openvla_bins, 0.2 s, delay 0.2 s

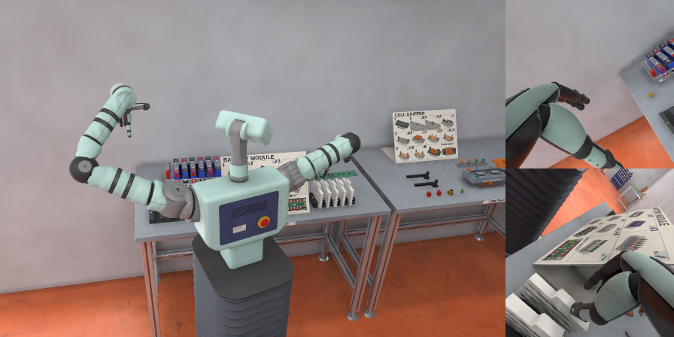R 330 42 2135, -4 85 52, -98 8 -20, 13, tips 13 21 104, 13 57 105, 5 37 63. L -485 -150 1667, -4 85 52, 44 49 -75, 81, tips 13 10 103, 18 -89 104, 3 -90 105. Base. Camera 1287, 4 -85 -52

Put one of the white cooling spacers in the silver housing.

128 128 128 127 128 128 43 128 128 128 128 128 128 128 128 128 128 128 128 128 128 128 255 128 128 128 128 128 128 128 128 128 128 128 128
